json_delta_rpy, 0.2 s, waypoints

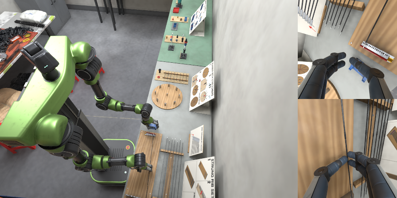R 423 -214 859, 49 -5 -87, 86 -9 50, 0, tips 0 -8 146, 12 9 147, -12 9 147. L 470 107 897, 54 -8 -84, -83 -20 -52, 8, tips 0 13 145, 12 -12 146, -12 -12 146. Base. Camera 474 -470 2178, -4 55 -83, 100 2 -3

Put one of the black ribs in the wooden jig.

{"right": {"position": {"x": 1.4, "y": -0.9, "z": -1.3}, "thumb": {"thumb_x": 0.0, "thumb_y": 5.1, "thumb_z": -1.9}, "index": {"index_x": 0.0, "index_y": -3.9, "index_z": -1.2}, "middle": {"middle_x": 0.0, "middle_y": -3.9, "middle_z": -1.2}}, "left": {"position": {"x": 0.4, "y": -0.1, "z": -0.3}, "grip": 0.07, "thumb": {"thumb_x": 0.0, "thumb_y": 0.6, "thumb_z": 0.5}, "index": {"index_x": 0.0, "index_y": -0.3, "index_z": 0.1}, "middle": {"middle_x": 0.0, "middle_y": -0.3, "middle_z": 0.1}}, "base": {"forward": 0.0, "left": -0.1, "turn_left": 0.0}}
